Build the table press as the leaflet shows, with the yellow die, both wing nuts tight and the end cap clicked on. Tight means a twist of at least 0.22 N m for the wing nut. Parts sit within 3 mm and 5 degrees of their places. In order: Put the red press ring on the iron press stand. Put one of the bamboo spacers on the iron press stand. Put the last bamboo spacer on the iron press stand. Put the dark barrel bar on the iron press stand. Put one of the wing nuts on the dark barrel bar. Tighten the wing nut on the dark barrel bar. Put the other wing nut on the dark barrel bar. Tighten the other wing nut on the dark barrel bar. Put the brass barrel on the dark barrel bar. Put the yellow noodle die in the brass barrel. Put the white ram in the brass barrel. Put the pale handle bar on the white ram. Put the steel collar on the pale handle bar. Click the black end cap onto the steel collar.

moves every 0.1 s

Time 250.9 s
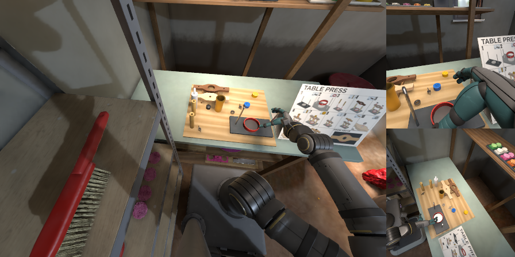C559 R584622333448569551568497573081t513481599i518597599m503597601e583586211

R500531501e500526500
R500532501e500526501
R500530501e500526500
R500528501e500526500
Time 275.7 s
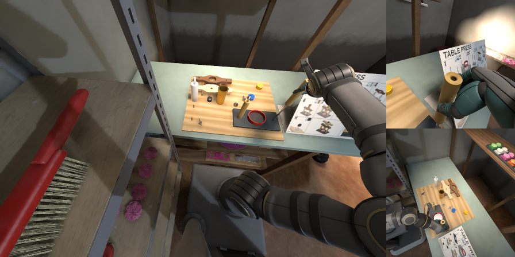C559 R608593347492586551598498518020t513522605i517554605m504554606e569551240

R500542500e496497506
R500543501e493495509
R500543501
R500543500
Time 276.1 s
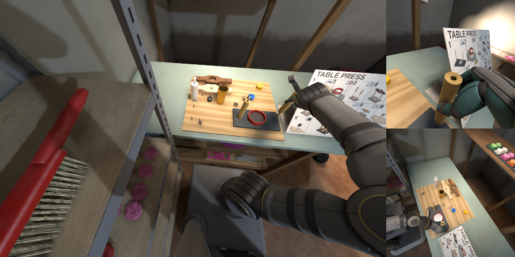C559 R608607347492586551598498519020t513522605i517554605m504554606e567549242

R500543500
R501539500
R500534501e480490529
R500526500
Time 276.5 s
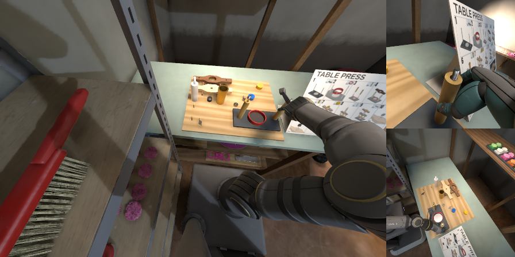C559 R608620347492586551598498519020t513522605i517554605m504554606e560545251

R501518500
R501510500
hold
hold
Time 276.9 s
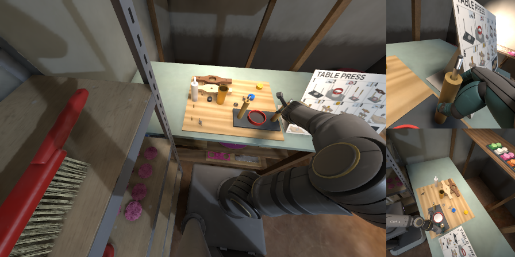C559 R608624347492586551598498519020t513522605i517554605m504554606e556544257

hold
Rt499509498i500494499m500496499
Rt500503499i500498499m500499499
Rt500499500i500501500m500501500
Rt500499500i500502500m500501500
Rt500499500i500502500m500502500
Rt500498500i500503500m500503500
Rt500495500i500506500m500507500
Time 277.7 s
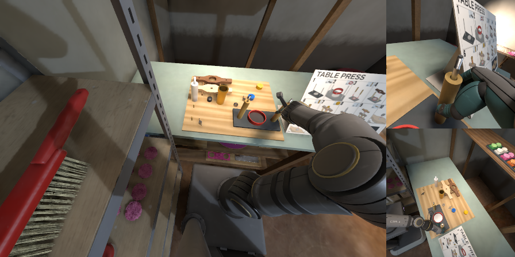C559 R608624347492586551598498519025t513519605i517556606m503557606e556544257

Rt500491500i500509500m500510500
Rt500494500
hold
Rm500501500
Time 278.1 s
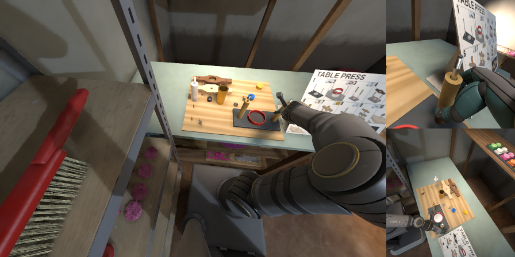C559 R608624347492586551598498519041t513512605i517565606m503566606e556544257

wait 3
Rt500501500
Re512503492
Re523506485
Re533510480
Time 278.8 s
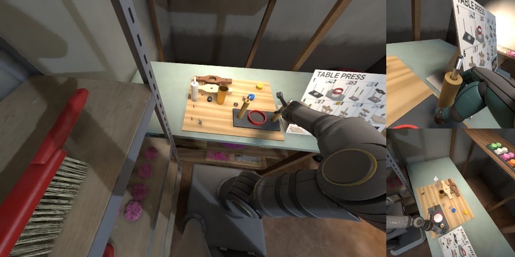C559 R608624347492586551598498519040t513513605i517565606m503566606e559545255

Re537514478
Re540518478
Re540522479
R500500500e540524480
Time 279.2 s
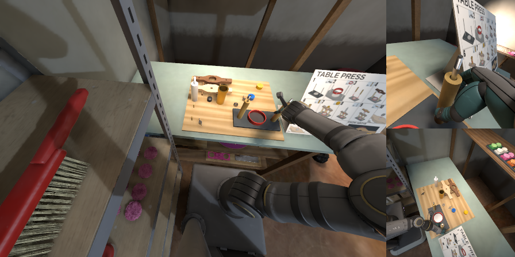C559 R608624347492586551598498519040t513513605i517565606m503566606e572550248

R500497495e529521479
R499492488
R496485479
R491479474
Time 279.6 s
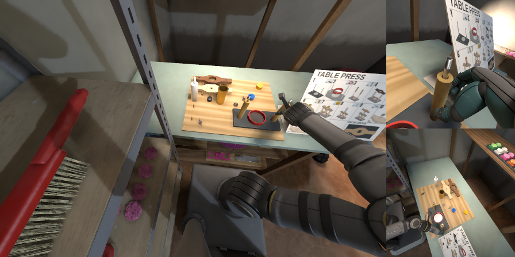C559 R607621342492586551598498518040t513513605i517565606m503566606e578556240

R479471474500499501500e492513459
R465463478501498501500e493515461
R453457482e495516467
R446454484501497500500e500517475
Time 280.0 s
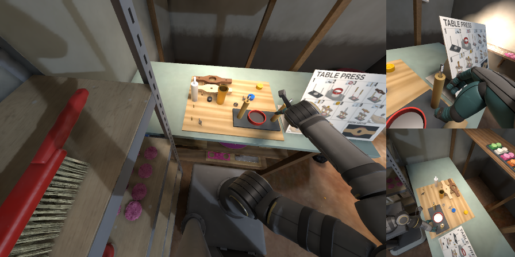C559 R595608335491585552598498520040t513513605i517565606m503566606e576560227

R442454489500497500500e505513487
R439455494501496500500e506505499
R437462506501495501500e502492514
R435471519501494501500e496480528
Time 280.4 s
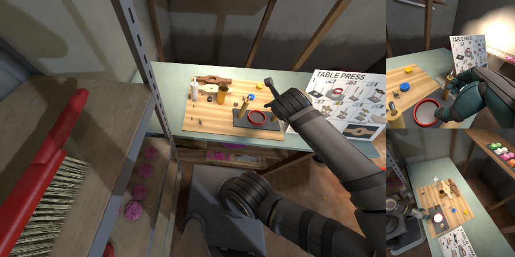C559 R575594334490585552597497524040t513513605i517565606m503566606e577562225

R436482534502493501500e488470540
R439490545502493501500e480466547
R442496551503492501500e472466550
R444499553503492501500e464470551
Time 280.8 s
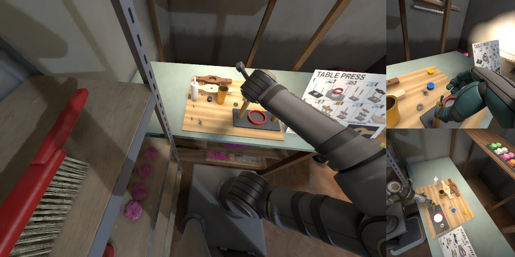C559 R555590348485583553595497532040t513513605i517565606m503566606e571552239

R445501554503492501500e458475549
R445501555503493501500e451480548
R446501555503493501500
R446501555504492500500
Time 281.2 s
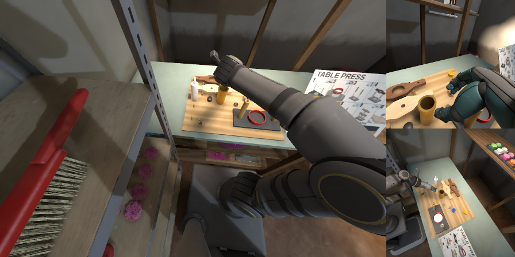C559 R536590366480582554592497539040t513513605i517565606m503566606e555544255

R449504556504492500500
R452510559504493500500
R463521560503494501500
R476534560503495501500
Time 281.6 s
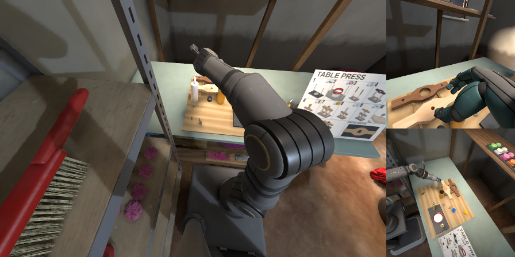C559 R521595385476580555589495546040t513513605i517565606m503566606e534545270

R491545557502496501500
R503553554502497500500
R511557551
R515559549
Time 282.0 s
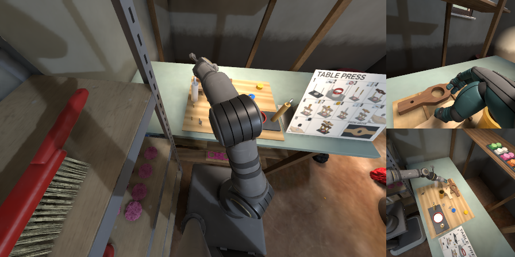C559 R520612403474580555587495549040t513513605i517565606m503566606e521554286

R515557546501499501500
R515554543
R512545536501499500500
R510533527501499500500
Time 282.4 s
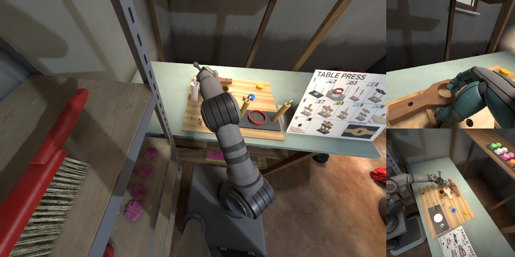C559 R524630416473579555587495549040t513513605i517565606m503566606e518567301

R507519516
hold
hold
hold
R501500500
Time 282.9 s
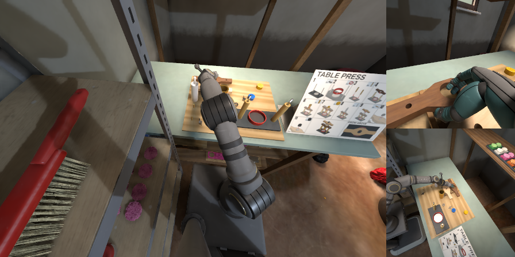C559 R525633419473579555587495550040t513513605i517565606m503566606e519571305

hold
R501502501t500501500i500499500m500498500
R501508505
R501514508
R500517509
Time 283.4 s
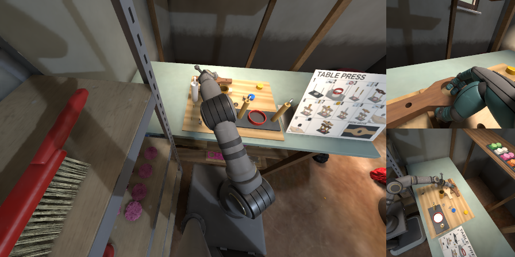C559 R525635421473579555587495550038t513514605i517565606m503564606e519573307

R500515508
R500509505501500501500
R501505502
hold
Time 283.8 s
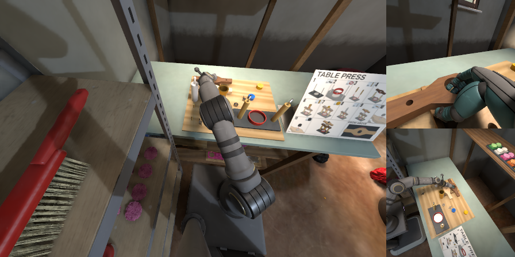C559 R525639423473579556587495550038t513514605i517565606m503564606e518577309

R501500500500500500500
hold
Rt499502500i500498500m500498500
Rt499505500i500494500m500494500
hold
Rt500506500i500494500m500494500
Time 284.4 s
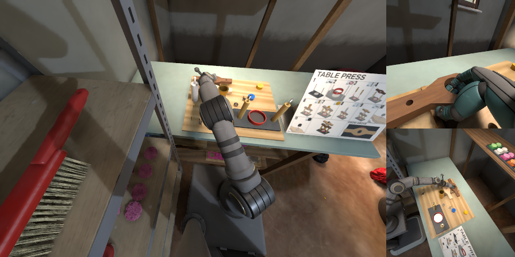C559 R525639423473579556587495550031t513517605i517560606m503560606e518577309

Rt500506500i500494500m500494500
Rt500501499i500499499m500494499
Rm500493499
Rt500504499i500497499m500498499
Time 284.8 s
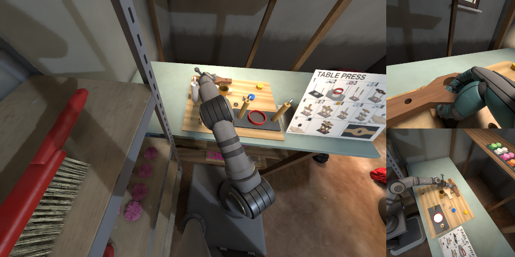C559 R525639423473579556587495550025t513518605i517558605m503554606e518577309

Rt501514498i500491499m500497499
Rt501519496i500489498m500497498
Rt501516496m500496498
R501493499t501514495i500492497m500494497
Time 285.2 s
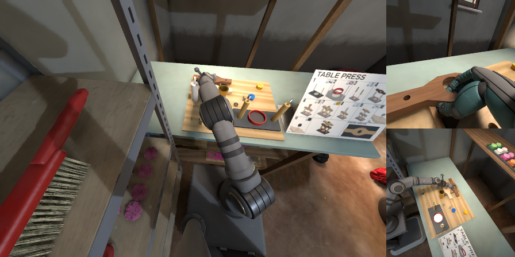C559 R525639423473579556587495550018t513523604i517554605m503554605e518577309

R502485498t501514496i500491497m500493497
R506474493t501514496
R511463485i500490497
R517454476t501516496
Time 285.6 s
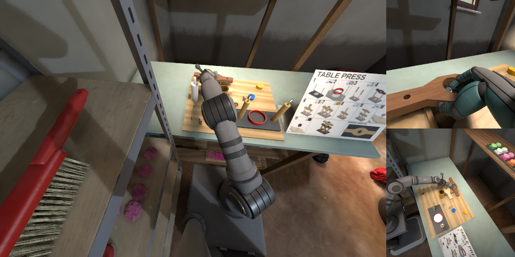C559 R526633421473579556587495550018t513523604i517554605m503553605e520572306

R522446468500499500500t501518494i500488496m501493497
R527442463t501519494i500487496m501492497
R529441460
R531445456
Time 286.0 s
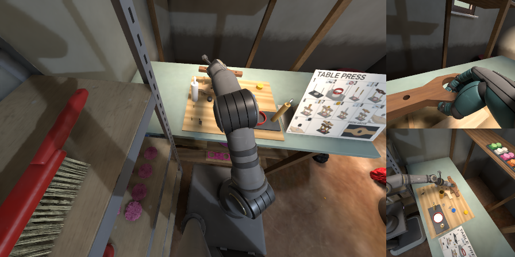C559 R534614409472578556586495550017t513524604i518553605m504553605e526557294

R534451452
R538461447
R541470443500499500500
R542480440
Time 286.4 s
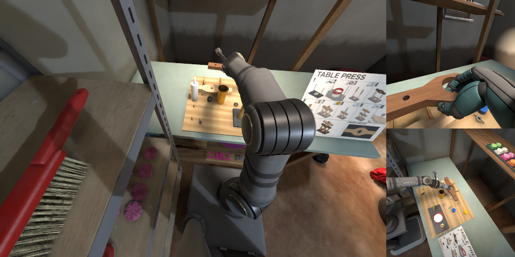C559 R546600393472578556586495551017t513523604i518553605m504553605e536546276

R543487438
R544491438
R544492437499499500500
R545492437
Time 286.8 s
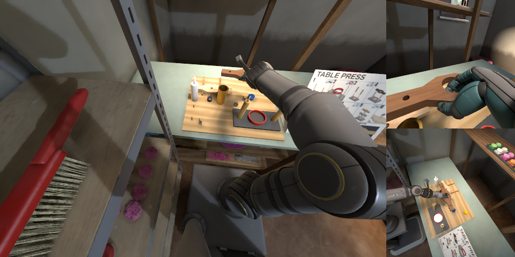C559 R560596372471578556586495551017t513523604i518553605m504553605e552543254

R544492438
R541493443
R535495450
R526499463500499499500
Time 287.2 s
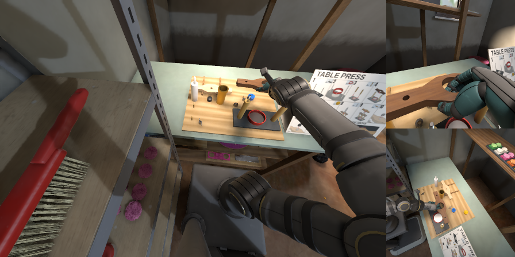C559 R573593352471578555585495552017t513523604i518553605m504553605e563551233

R517505477
R509507489
Rt502519494i499487495
R502502499
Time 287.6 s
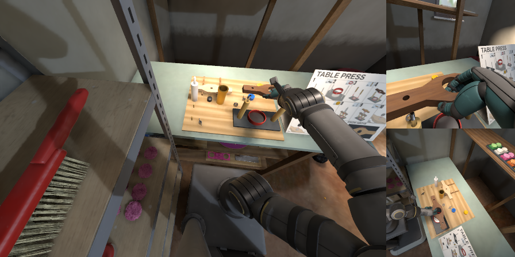C559 R577595346471578555585494553017t513523604i518553605m504553605e565554227

R501500500
hold
hold
R502503499501498500500
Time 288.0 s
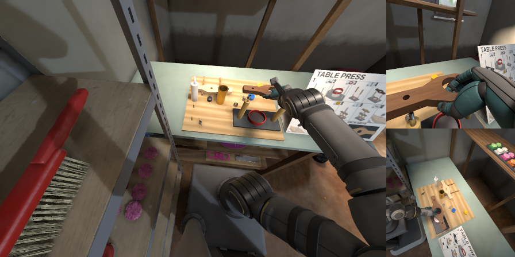C559 R578595346471578555585495553017t514523604i518553605m504553605e565554227

R503506497502497499500
R503508496502496499500
R502508497
hold
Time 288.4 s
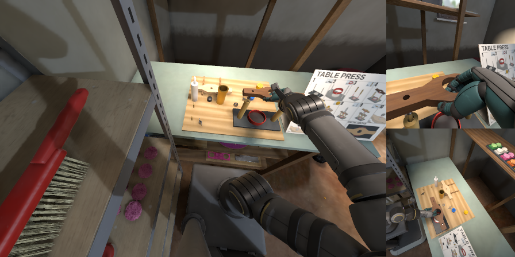C559 R578598345469577555583493556017t514523604i518553605m504553605e566556225

R501503500
hold
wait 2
R500499501501499500500
R500500502
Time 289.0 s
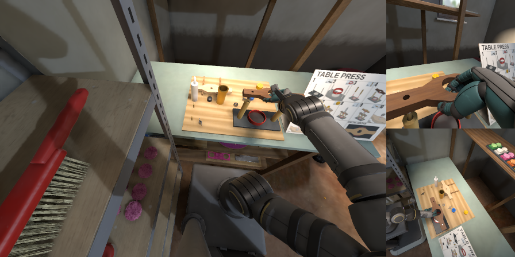C559 R578598345469577555582493556017t514523604i518553605m504553605e565556225

hold
hold
hold
hold
R501501500500500499500
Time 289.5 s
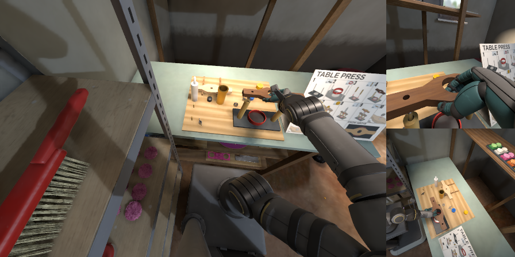C559 R578598345469577556582492557017t514523604i518553605m504553605e566556225

R501503500
R501504500
R500504500
hold
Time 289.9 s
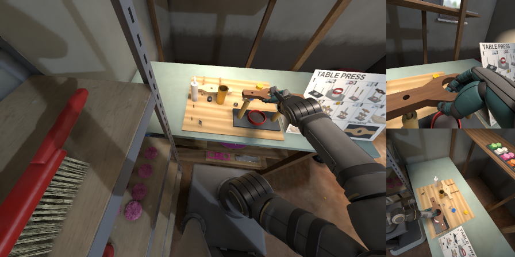C559 R578600345469577556582492557017t514523604i518553605m504553605e565555225

hold
hold
R500503501
R500506501t503519494i499486494m500493497
R500510501
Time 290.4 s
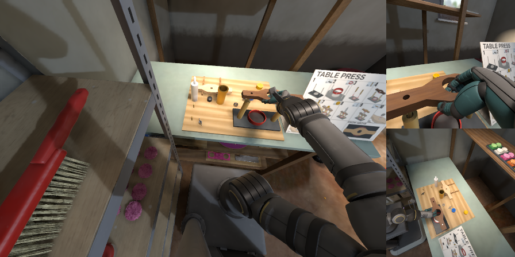C559 R578601345469577556582492557017t514523604i518553605m504553605e564555226

R501511501
R501513501
R500514500
R500514500
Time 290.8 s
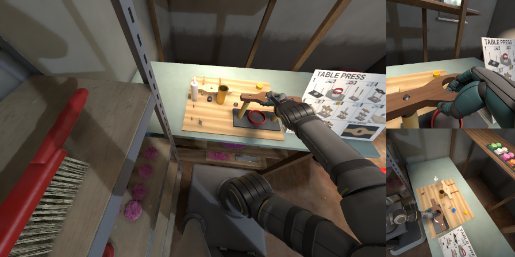C559 R578605345469577556582492557017t514523604i518553605m504553605e562553227

R500512500
R500509501
hold
hold
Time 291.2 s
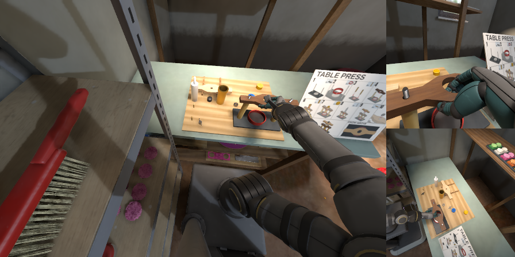C559 R578608345469577556582492557017t514523604i518552604m504553605e559551229

hold
Rt501515495i499490496m500495498
Rt500505499i500497499m500498499
Rt500499500i500501500m500501500
Rt500499500i500501500m500501500
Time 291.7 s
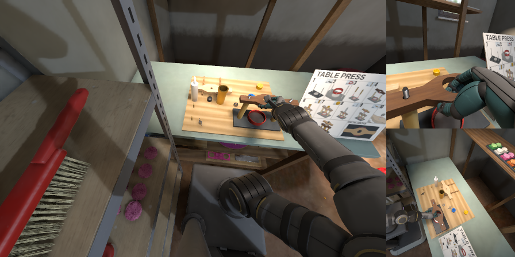C559 R578608345469577556582492557020t514521605i517554605m504554605e559551229

Rt500498500i500502500m500502500
Rt500498500i500502500m500502500
Rt500495500i500506500m500507500
Rt500491500i500511501m500511500
Rt499492500m500510500
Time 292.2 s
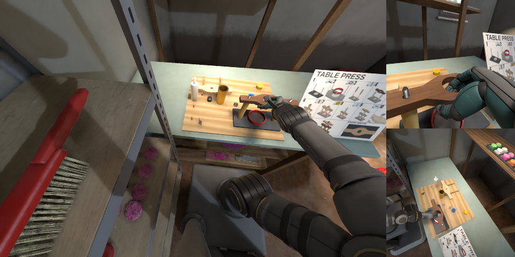C559 R578608345469577556582492557031t514517605i517560605m504560605e559551229

Rt499495500
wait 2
Ri500501500
hold
R501499500
R501494499
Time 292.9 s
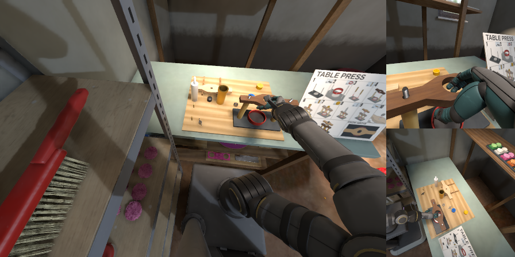C559 R578608345469577556582492557042t513512605i517566606m504567605e559551229

R502488497
R502483496
R502483496
R502488497
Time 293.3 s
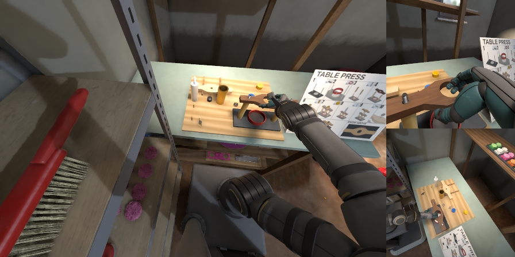C559 R579603344469577556582491557043t513512605i517567606m504567605e563555225

hold
hold
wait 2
Ri500501500
Rt500495501i499507501m500491496
